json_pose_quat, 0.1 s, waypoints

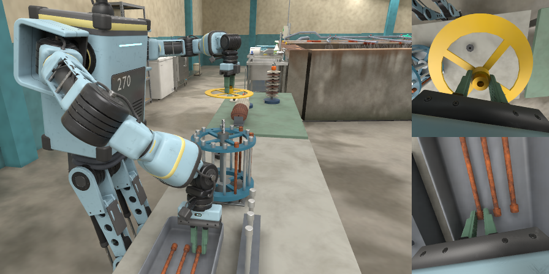R 407 -338 22, 1 -18 -98, -100 -1 -1, 15. L 393 361 325, -1 0 -100, 33 95 0, 37. Base. Camera 560 -950 571, -20 92 -34, 98 20 -1
{"right": {"position": [0.407, -0.338, 0.022], "rotation": [0.063, 0.708, -0.701, 0.067], "gripper": 0.015}, "left": {"position": [0.393, 0.361, 0.325], "rotation": [0.007, -0.165, -0.986, -0.001], "gripper": 0.037}, "base": [0.000, 0.000, 0.000]}

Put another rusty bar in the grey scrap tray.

{"right": {"position": [0.407, -0.338, 0.021], "rotation": [0.061, 0.707, -0.701, 0.065], "gripper": 0.011}, "left": {"position": [0.393, 0.360, 0.327], "rotation": [-0.001, -0.164, -0.986, 0.001], "gripper": 0.028}, "base": [-0.001, 0.000, 0.000]}
